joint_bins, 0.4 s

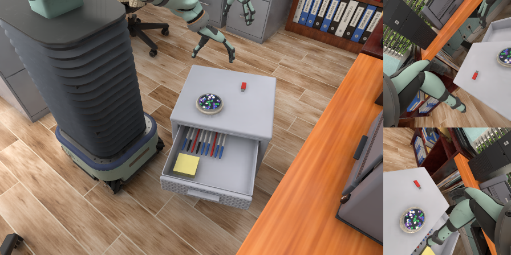R joints 103 6 -103 70 -135 55 -123, 507 169 781, 0 -9 -100, 83 56 -5, 81, tips 13 -19 99, 18 98 99, 4 98 101. L joints 14 26 21 119 66 -110 35, 460 384 811, 0 0 -100, -100 0 0, 81, tips 13 10 103, 18 -89 104, 3 -90 105. Torso joints 192. Camera 879 -423 1260, -39 52 -76, 79 61 0

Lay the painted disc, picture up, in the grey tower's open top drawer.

139 129 122 134 133 127 135 255 128 128 128 128 128 128 128 128 128 122 148 120 133 134 142 140 255 128 128 128 128 128 128 128 128 128 114
